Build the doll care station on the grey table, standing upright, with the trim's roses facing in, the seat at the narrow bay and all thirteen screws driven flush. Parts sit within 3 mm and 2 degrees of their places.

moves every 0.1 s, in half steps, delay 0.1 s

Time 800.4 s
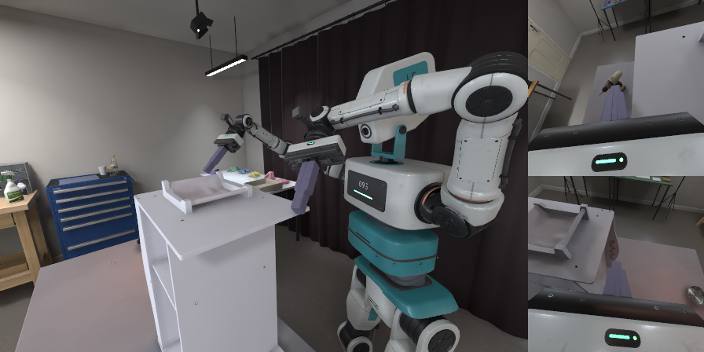C512 R437538450447567448433505574000e525530520 L509539349458565436426516565000e589492335

R427502423503506505500 L442500460515526514500e509560418
R443500440502504507500 L456498470512520511500
R462498457502504507500 L471498478508514508500
R478498480 L484498490
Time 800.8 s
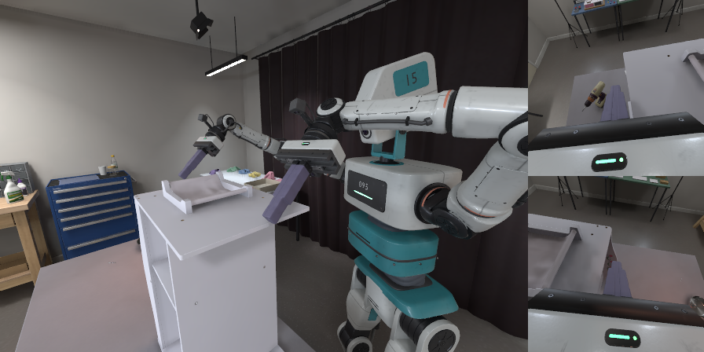C512 R424539436445567450434502575000e521527502 L498539341443566451437503577000e591500323

L494498498501502502500
hold
hold
hold
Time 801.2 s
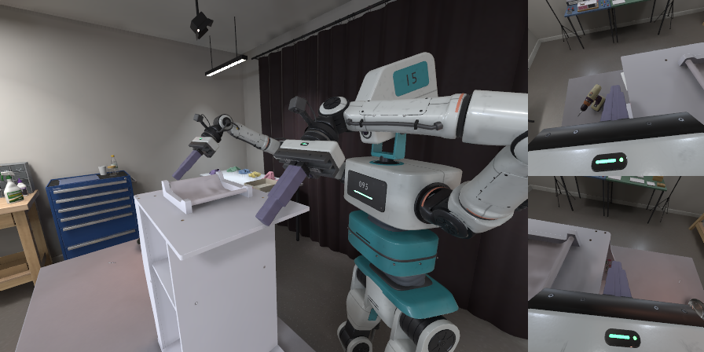C512 R421539433443566451435501576000e521526497 L496539340440566454439500579000e592502320

hold
hold
hold
R503510495501500502500 L497512505
R507520489 L492522508
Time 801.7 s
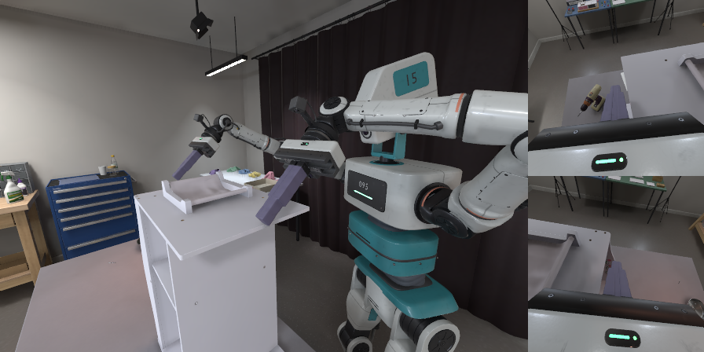C512 R421539433443566451436501576000e521527497 L496539340440566454439500579000e592502320

R509524490 L491524510
R509520490 L494520509
R506516491 L494516507
R506512493 L495514505
